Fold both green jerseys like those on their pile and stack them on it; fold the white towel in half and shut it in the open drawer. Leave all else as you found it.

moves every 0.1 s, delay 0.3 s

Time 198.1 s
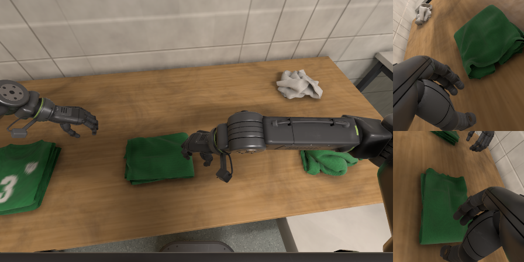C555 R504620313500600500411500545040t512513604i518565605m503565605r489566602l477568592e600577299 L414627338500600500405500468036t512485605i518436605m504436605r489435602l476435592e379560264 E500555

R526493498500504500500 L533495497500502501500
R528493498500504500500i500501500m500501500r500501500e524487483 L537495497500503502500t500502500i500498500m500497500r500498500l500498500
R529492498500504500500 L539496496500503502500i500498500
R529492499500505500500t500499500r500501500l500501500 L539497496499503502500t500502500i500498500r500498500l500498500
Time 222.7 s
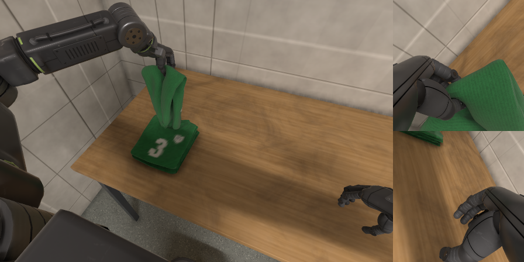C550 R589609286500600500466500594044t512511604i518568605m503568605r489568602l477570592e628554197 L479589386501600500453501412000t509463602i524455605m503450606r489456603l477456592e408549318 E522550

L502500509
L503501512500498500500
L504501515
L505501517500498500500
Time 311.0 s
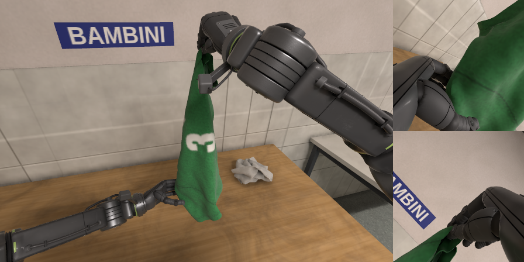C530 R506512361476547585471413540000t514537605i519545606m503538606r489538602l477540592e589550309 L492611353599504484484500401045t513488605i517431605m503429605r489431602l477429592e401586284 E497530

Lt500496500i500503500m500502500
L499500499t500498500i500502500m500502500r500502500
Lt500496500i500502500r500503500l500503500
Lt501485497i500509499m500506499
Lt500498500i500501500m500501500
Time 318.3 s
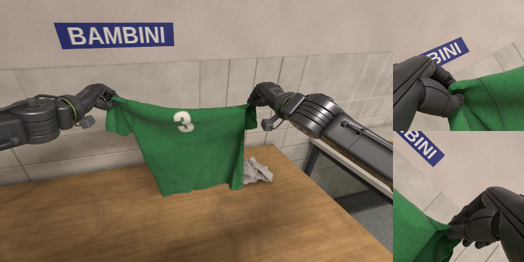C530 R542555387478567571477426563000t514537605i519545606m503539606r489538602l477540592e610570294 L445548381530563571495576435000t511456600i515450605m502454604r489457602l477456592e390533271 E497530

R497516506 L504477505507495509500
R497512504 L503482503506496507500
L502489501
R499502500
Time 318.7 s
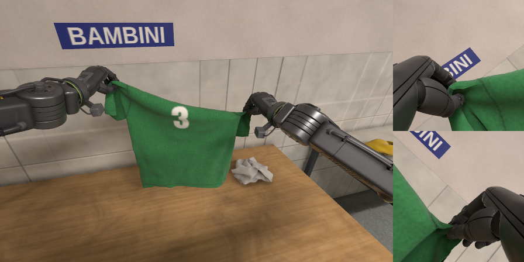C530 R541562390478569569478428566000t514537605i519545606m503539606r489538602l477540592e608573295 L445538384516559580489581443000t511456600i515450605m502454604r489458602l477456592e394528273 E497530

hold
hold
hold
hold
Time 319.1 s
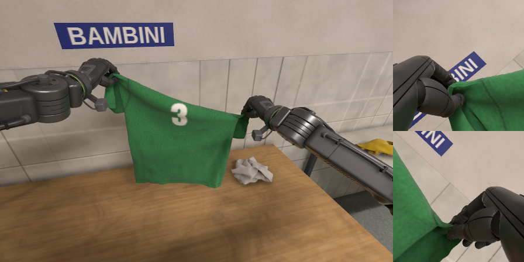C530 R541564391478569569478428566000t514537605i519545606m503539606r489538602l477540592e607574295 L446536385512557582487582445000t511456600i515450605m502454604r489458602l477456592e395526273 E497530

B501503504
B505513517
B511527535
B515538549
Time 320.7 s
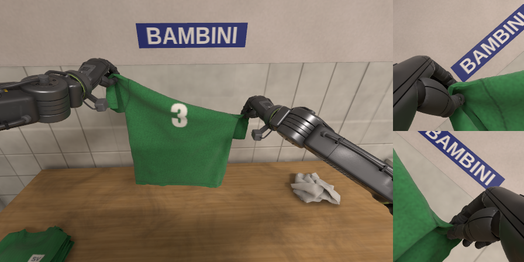C530 R540564391478570568478429566000t514537605i519545606m503539606r489538602l477540592e606573295 L446536385512557581487582445000t511456600i515450605m502454604r489458602l477456592e394527273 E497530

hold
hold
hold
hold
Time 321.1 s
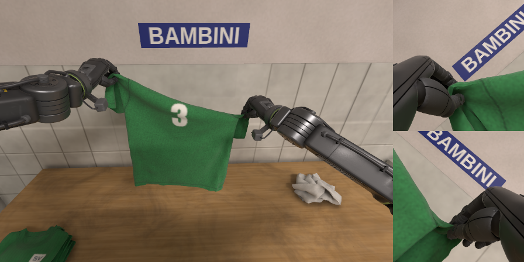C530 R540564391478570568478428566000t514537605i519545606m503539606r489538602l477540592e607573296 L446536385512557582487582445000t511456600i515450605m502454604r489458602l477456592e395526273 E497530

hold
E502500
E508500
E513500
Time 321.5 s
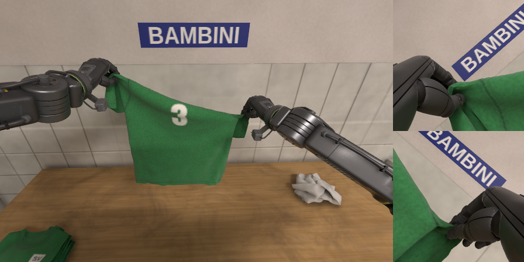C530 R541564391478570568478429566000t514537605i519545606m503539606r489538602l477540592e607573295 L446536385512557581487582445000t511456600i515450605m502454604r489458602l477456592e395526273 E497530

E512500
hold
hold
hold
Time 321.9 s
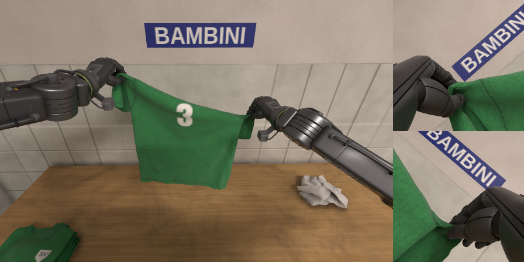C530 R547564390481570569481429567000t514537605i519545606m503539606r489538602l477540592e610573291 L452536387515557581485582445000t511456600i515450605m502454604r489458602l477456592e397526278 E499530

hold
hold
hold
hold
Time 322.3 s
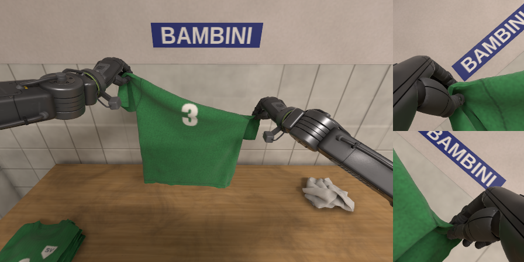C530 R549564389482570569482429567000t514537605i519545606m503539606r489538602l477540592e610573290 L454536387516557581484582446000t511456600i515450605m502454604r489458602l477456592e397526279 E500530

hold
hold
hold
hold
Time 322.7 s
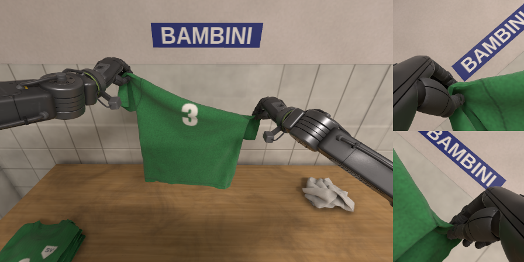C530 R549564389482570569482429567000t514537605i519545606m503539606r489538602l477540592e610573290 L454536388516557581484582446000t511456600i515450605m502454604r489458602l477456592e397526279 E500530

hold
hold
hold
hold
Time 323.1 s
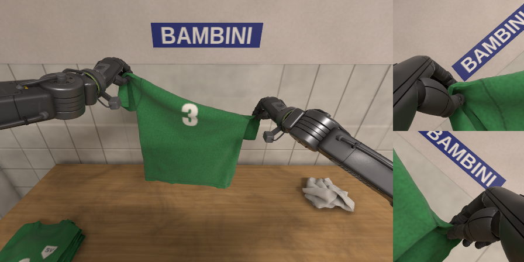C530 R549564389482570569482429567000t514537605i519545606m503539606r489538602l477540592e610573290 L454536388516557581484582446000t511456600i515450605m502454604r489458602l477456592e397526279 E500530

hold
hold
R500501504500501500500 L500501504499500501500
R500502509500502499500 L499503510497499502500
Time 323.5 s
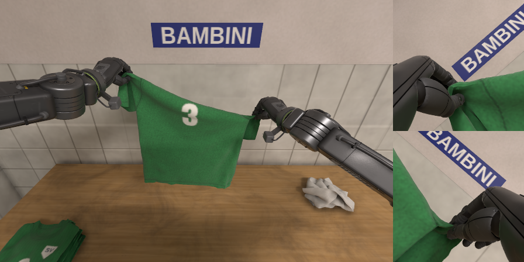C530 R549564389482570569482429567000t514537605i519545606m503539606r489538602l477540592e610573290 L454536388516557581484582446000t511456600i515450605m502454604r489458602l477456592e397526279 E500530

R500505517500503499500 L499507518495499503500
R501508523500503499500 L498509523494498504500
R501512527500504498500 L498512527493499505500
R501515529500504498500 L498515528493499506500
R500517528500504498500 L498518528493500506500
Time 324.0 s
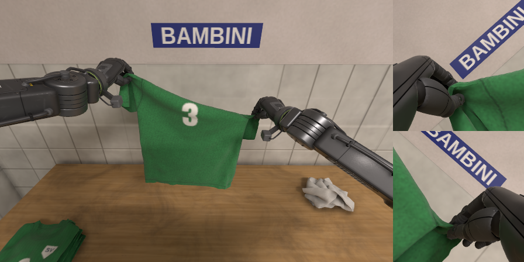C530 R549565392483570569482429568000t514537605i519545606m503539606r489538602l477540592e608574292 L454537391515559579483580443000t511456600i515450605m502454604r489458602l477456592e400525281 E500530

R500519527500503499500 L498519527494500506500
R500520524499503499500 L499520524495501505500
R501522522 L500522522496501505500
R501524521 L500525521497502505500
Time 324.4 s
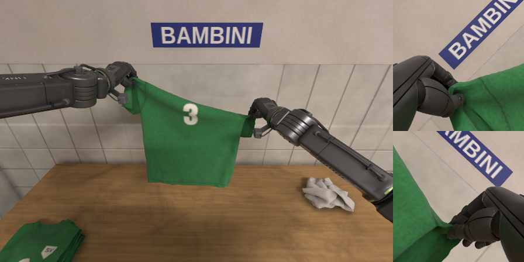C530 R549571404488571570484430569000t514537605i519545606m503539606r489538602l477540592e600576298 L453544402510568573478573435000t511456600i515450606m502454604r489458602l477456592e410523289 E500530

R500527520499501500500 L500528520498503505500
R500531518498500500500 L500531518499504505500
R499533516498500500500 L499533515499505504500
R500532510498500500500 L499532509499505504500
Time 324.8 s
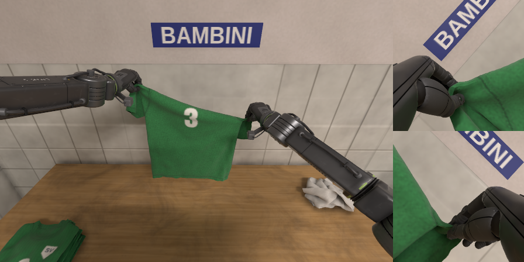C530 R549579412490572569485430570000t514537605i519546607m503539606r489538602l477540592e593578301 L452552411508572569472568432000t511456600i515450606m502454604r489458602l477456592e417527296 E500530

R500530503498501500500 L500531502498505504500
R500529494497500500500e497510498 L500529492498504504500
R500528486497500500500e504511494 L500528484498504504500
R500527480496500499500 L500527476497504504500
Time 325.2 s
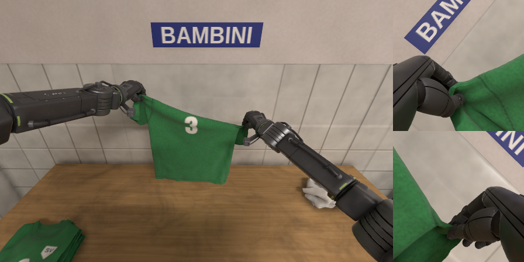C530 R549590417490573567485432572000t514537605i519546607m503539606r489538602l477540592e589581303 L452562415508574567466565432000t511456600i515450606m502454604r489458602l477456592e418534299 E500530

R500527477496500500500 L500527472497505504500
R500526476496500500500 L500526470496504503500
R500524476496500500500 L500525471496504503500
R500522477496500500500 L500523471496503502500
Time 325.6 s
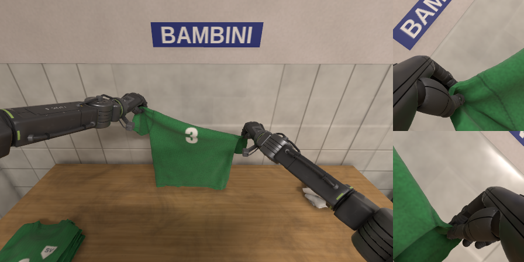C530 R549601413490576564485435575000t514537605i519546607m503539606r489538602l477540592e591586300 L452574411507576564458561432000t511456600i515450606m502454604r489458602l477456592e412539298 E500530

R500521477496500500500 L500522471496503501500
R500520477496500500500 L500521471496503501500
R500520477496500500500 L500521470496502501500
R500519477496500500500 L500520470496502501500
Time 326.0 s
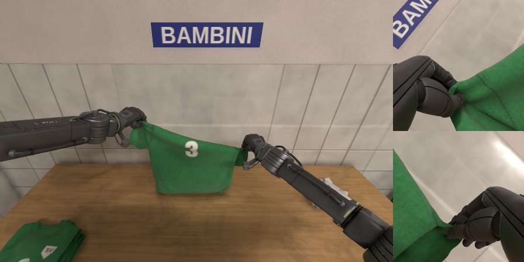C530 R549609406491579561485439577000t514537605i519546607m503539606r489538602l477540592e594590296 L452582402507579561454557432000t511456600i515450606m502454604r489458602l477456592e407540295 E500530

R501518476496500500500 L500520469496502501500
R500518475496500500500 L500519469496502501500
R500518475496500500500 L500519468496502501500
R500517476496500500500 L501519468496502501500
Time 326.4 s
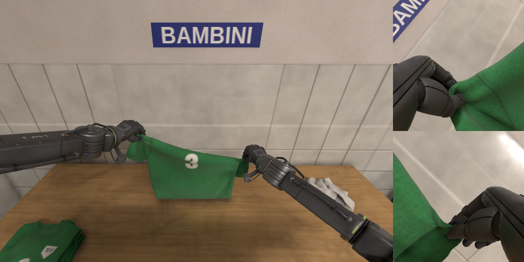C530 R549617398491582557485443580000t514537605i519546607m503539606r489538602l477540592e599595290 L452591391508582557452553431000t511456600i515450606m502454604r489458602l477456592e399543289 E500530

R500517476496500500500 L501519468496501501500
R500517476496500500500 L500519468495501501500
R500516477496499500500 L500518470e492502491
R500510484 L500512479497501500500e495500494
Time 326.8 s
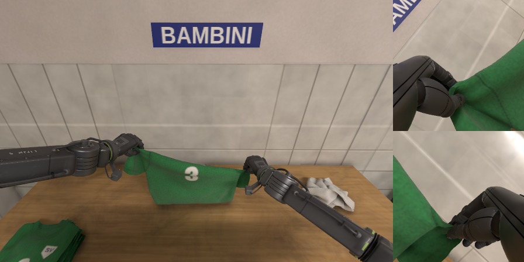C530 R549623390491584553485446583000t514537605i519546607m503539606r489538602l477540592e602598285 L453598380508584553450550429000t511456600i515450606m502454604r489458602l477456592e394545284 E500530

R500505491498500500500 L501506489
hold
hold
L500499499
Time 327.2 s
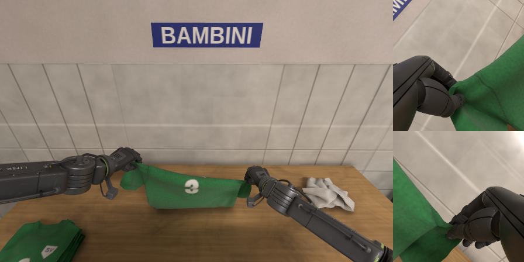C530 R550628383491586550485450585000t514537605i519546607m503539606r489538602l477540592e604600282 L453603372508586550449547428000t511456600i515450606m502454604r489458602l477456592e391546282 E500530

hold
hold
hold
L499498498
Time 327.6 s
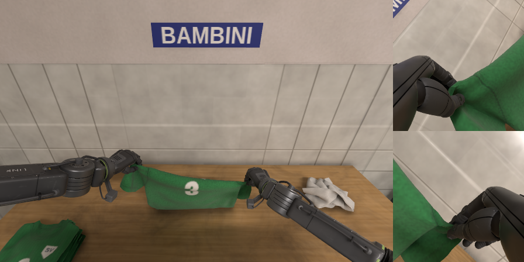C530 R549629383491587549485450585000t514537605i519546607m503539606r489538602l477540592e604600282 L453604371508587549449546427000t511456600i515450606m503454604r489458602l477456592e391546281 E500530

R501499498
hold
L500499499
hold
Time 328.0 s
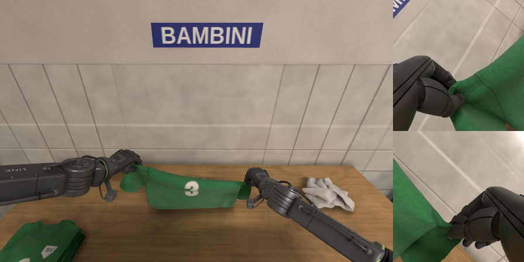C530 R549629383491587549485450585000t514537605i519546607m503539606r489538602l477540592e604599282 L453604371508587549449546428000t511456600i515450606m503454604r489458602l477456592e391546281 E500530

hold
hold
R500506492499499501500 L501507489499500501500
R500512485498499501500e505500494 L501514479497500501500e493510494
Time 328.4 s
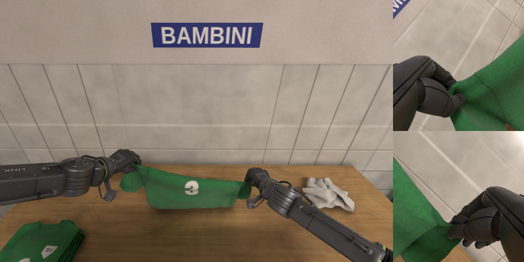C530 R550629382491587549485450585000t514537605i519546607m503539606r489538602l477540592e604599282 L453604371508587549449546428000t511456600i515450606m503454604r489458602l477456592e391546281 E500530

R500516480497499500500 L501519472496500501500
R500516478496500500500 L501520470496500501500
R500517478496500500500 L500521470496500500500e490516489
R500517478496500500500 L500521470496500500500e490518488
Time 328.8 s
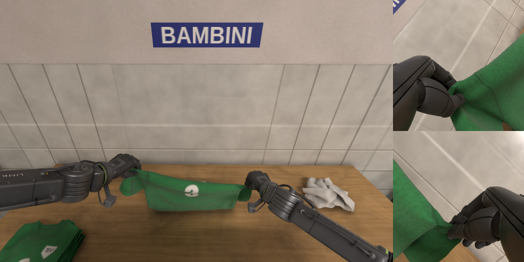C530 R550632379490588547484452586000t514537605i519546607m503539606r489538602l477540592e606600279 L453608366508588547449544426000t511456600i515450606m503454604r489458602l477456592e389548279 E500530

R500517478496500500500 L500522470496500500500
R500517478496500500500 L500522470496500500500
R500517478496500500500 L500522470496500500500
R501516479496500500500 L500521471496500500500
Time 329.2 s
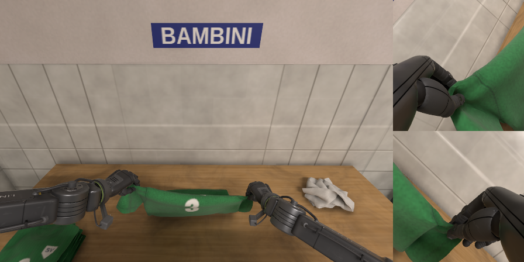C530 R550639371490590543485456588000t514537605i519546607m503539606r489538602l477540592e608601276 L453615356507590543449540424000t511456600i515450606m503454604r489458602l477456592e385554275 E500530

R501517479496500500500 L500521471496500500500
R500516479496500500500 L500522471496499500500
R500516479496500500500 L500523471496499499500
R500516479496500500500 L500523471496499499500
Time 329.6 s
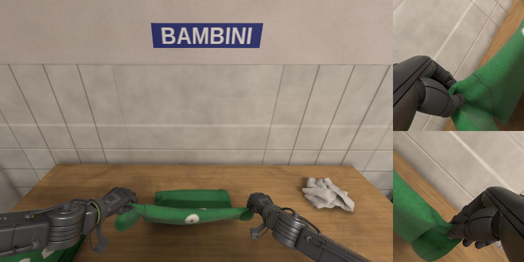C530 R550645364490592539485460590000t514537605i519546607m503539606r489538602l477540592e610603272 L453623346507592539449537422000t511456600i515450606m503454604r489458602l477456592e383559271 E500530

R500515479496500500500 L500523472496499499500
R500515479496500500500 L501522472496499500500
R500515479496499500500 L500523473495499500500
R500515480496499500500 L500523473495499500500
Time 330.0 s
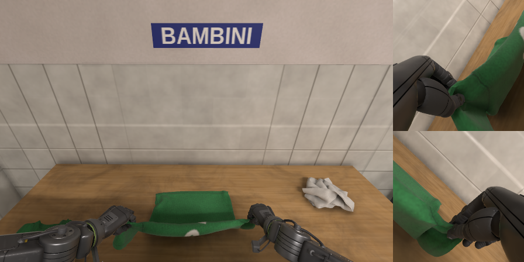C530 R550651357490593534485464592000t514537605i519546607m503539606r489538602l477540592e611604268 L453632336508593535451534420000t511456600i515450606m503454604r489458602l477456592e381564267 E500530

R501514480495500500500 L500524473495499499500
R501513480495500500500 L500524473495499499500
R500513480495500500500 L500524472495498499500
R500513480495500500500 L500524473495497500500
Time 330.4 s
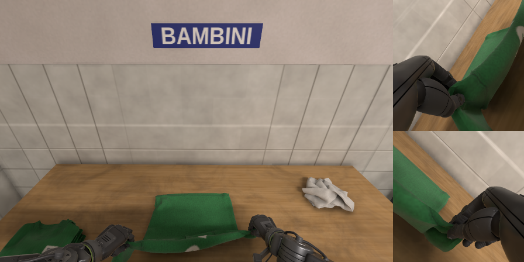C530 R550655351490595530484468593000t514537605i519546607m503539606r489538602l477540592e612605265 L453639328508595530452530418000t511456600i515450606m503454604r489458602l477456592e381566265 E500530

R500513480495500500500e503498496 L500525473495496500500
R500513480495500500500 L500525474494496499500
R500512481495500500500 L500526475494496499500
R501512481495500500500 L500527476495496499500
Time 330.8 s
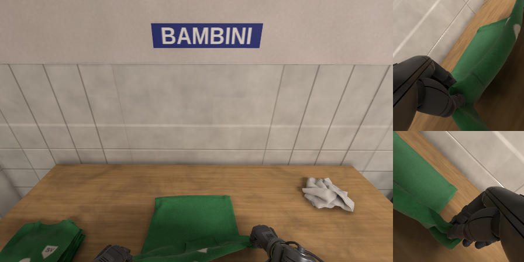C530 R550661343490597524484475595000t514537605i519546607m503539606r489538602l477540592e613605262 L454649317508597524455525414000t511456600i515450606m503454604r489458602l477456592e381572263 E500530

R501512482495500500500 L500527476495496499500
R500512482496500500500 L500527478495495499500
R500511483496500500500 L500527480496495499500
R500510485497500500500 L500525483496495500500e507515506
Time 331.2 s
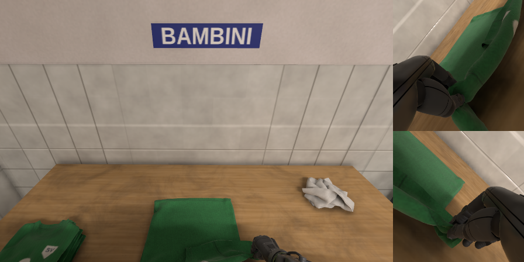C530 R551665337491598518484480597000t514537605i519546607m503539606r489538602l477540592e614605260 L454658309508598519460520411000t511456600i515450606m503454604r489458602l477456592e381576263 E500530

R500508488 L500521486497496500500e506512506
R500506491498500500500 L500516490498496500500
L500509494
hold
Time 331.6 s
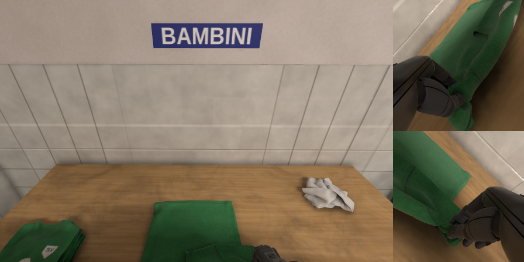C529 R551669332491598515484484597000t514537605i519546607m503539606r489538602l477540592e615605258 L454667303508599514465516408000t511456600i515450606m503454604r489458602l477456592e383581264 E500530

hold
hold
hold
hold
